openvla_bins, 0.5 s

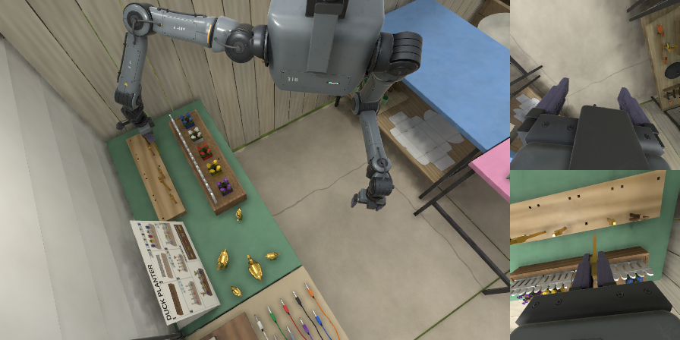R -489 -152 1344, 4 46 89, -49 -77 42, 13. L 485 157 1263, 6 46 88, -98 -13 13, 94. Base. Camera 2117, -6 -46 -89

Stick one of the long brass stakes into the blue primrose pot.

178 55 108 133 96 144 1 128 128 128 128 128 128 255 128 128 128
